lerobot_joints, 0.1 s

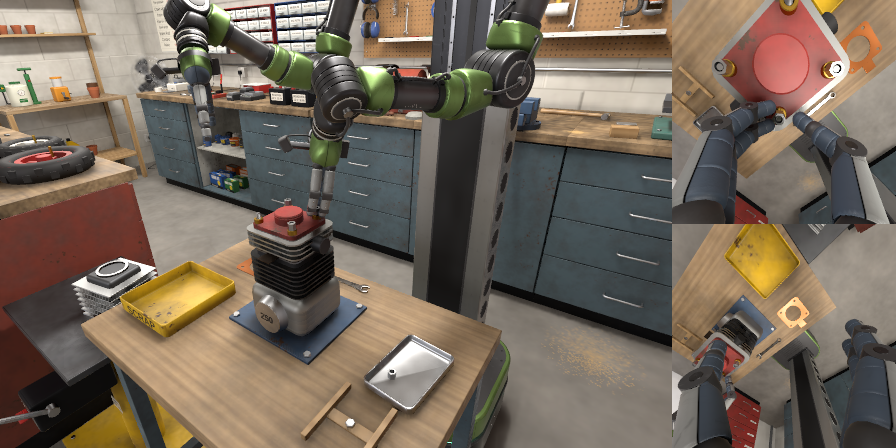R joints 23 15 107 41 -106 121, 535 -335 385, 0 0 -100, -59 -81 0, 126, tips 0 -75 146, 12 74 147, -12 74 147. L joints -24 17 81 42 -102 71, 506 -63 254, 13 -15 -98, -73 -68 0, 19, tips 0 18 146, 12 -17 147, -12 -17 147. Torso joints 829. Base. Camera 1027 395 549, -70 -56 -44, -61 79 -4
{"right_j1.pos": 22.5, "right_j2.pos": 15.1, "right_j3.pos": 107.2, "right_j4.pos": 40.5, "right_j5.pos": -106.2, "right_j6.pos": 120.9, "right_grip.pos": 100, "right_thumb_x.pos": 0.0, "right_thumb_y.pos": -74.9, "right_thumb_z.pos": 145.6, "right_index_x.pos": 11.5, "right_index_y.pos": 73.7, "right_index_z.pos": 146.7, "right_middle_x.pos": -11.5, "right_middle_y.pos": 73.7, "right_middle_z.pos": 146.7, "left_j1.pos": -24.4, "left_j2.pos": 16.8, "left_j3.pos": 81.3, "left_j4.pos": 41.8, "left_j5.pos": -102.3, "left_j6.pos": 70.8, "left_grip.pos": 15, "left_thumb_x.pos": 0.0, "left_thumb_y.pos": 18.4, "left_thumb_z.pos": 145.5, "left_index_x.pos": 11.5, "left_index_y.pos": -17.4, "left_index_z.pos": 146.7, "left_middle_x.pos": -11.5, "left_middle_y.pos": -17.3, "left_middle_z.pos": 146.6, "t1.pos": 829.1, "forward.pos": 0.0, "left.pos": 0.0, "turn_left.pos": 0.0}

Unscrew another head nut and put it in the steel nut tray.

{"right_j1.pos": 22.5, "right_j2.pos": 15.0, "right_j3.pos": 107.3, "right_j4.pos": 40.6, "right_j5.pos": -106.1, "right_j6.pos": 120.9, "right_grip.pos": 100, "right_thumb_x.pos": 0.0, "right_thumb_y.pos": -74.8, "right_thumb_z.pos": 145.6, "right_index_x.pos": 11.5, "right_index_y.pos": 73.6, "right_index_z.pos": 146.7, "right_middle_x.pos": -11.5, "right_middle_y.pos": 73.6, "right_middle_z.pos": 146.8, "left_j1.pos": -23.9, "left_j2.pos": 18.7, "left_j3.pos": 78.3, "left_j4.pos": 41.1, "left_j5.pos": -108.0, "left_j6.pos": 61.0, "left_grip.pos": 9, "left_thumb_x.pos": 0.0, "left_thumb_y.pos": 13.4, "left_thumb_z.pos": 145.5, "left_index_x.pos": 11.5, "left_index_y.pos": -12.4, "left_index_z.pos": 146.7, "left_middle_x.pos": -11.5, "left_middle_y.pos": -12.3, "left_middle_z.pos": 146.6, "t1.pos": 829.2, "forward.pos": -0.1, "left.pos": 0.0, "turn_left.pos": 0.0}
